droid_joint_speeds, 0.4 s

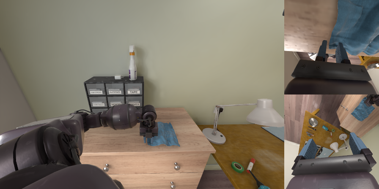R joints 134 44 -82 81 -45 103 -109, 459 13 566, 0 0 -100, 0 100 0, 94. L joints 16 64 -20 120 -115 97 87, 441 366 32, 1 -1 -100, 72 -70 1, 28. Torso joints 298. Camera 129 69 498, 61 69 -40, 75 -66 0

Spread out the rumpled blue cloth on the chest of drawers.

[0.00, 0.00, 0.00, 0.00, 0.00, 0.00, 0.00, 0.00, -0.02, -0.02, -0.03, -0.03, -0.03, -0.04, -0.03, 0.70, 0.000]
